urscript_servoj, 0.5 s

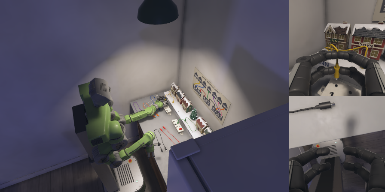R joints -5 -57 71 100 118 150 -136, 308 -177 50, 0 0 -100, -18 -98 0, 25, tips 18 -21 131, 18 20 130, -18 21 130, -18 -21 130. L joints 2 -2 18 76 92 27 -15, 689 317 98, 91 42 -4, 42 -91 1, 0, tips 19 6 130, 18 -4 130, -18 -10 129, -18 11 130. Torso joints 691. Base. Camera 80 -911 1532, 20 67 -71, 93 -35 -7
servoj([-0.0896, -1.0027, 1.2423, 1.7444, 2.0652, 2.6169, -2.3782]) # right
rq_move(205) # right
set_thumb([0.018, -0.021, 0.131]) # right
set_index([0.018, 0.020, 0.130]) # right
set_middle([-0.018, 0.021, 0.130]) # right
set_ring([-0.018, -0.021, 0.130]) # right
servoj([0.0370, -0.0341, 0.3106, 1.3179, 1.6027, 0.4653, -0.2584]) # left
rq_move(255) # left
set_thumb([0.019, 0.006, 0.130]) # left
set_index([0.018, -0.004, 0.130]) # left
set_middle([-0.018, -0.010, 0.129]) # left
set_ring([-0.018, 0.011, 0.130]) # left
set_torso([0.691])
set_base([0.000, 0.000, 0.0000])

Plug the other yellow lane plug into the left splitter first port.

servoj([0.0368, 0.0021, 0.2404, 1.3053, 1.4954, 0.4604, -0.1387]) # left
set_thumb([0.019, -0.012, 0.115]) # left
set_index([0.018, 0.022, 0.107]) # left
set_middle([-0.018, 0.016, 0.109]) # left
set_ring([-0.018, -0.016, 0.109]) # left
set_base([0.000, 0.000, 0.0001])
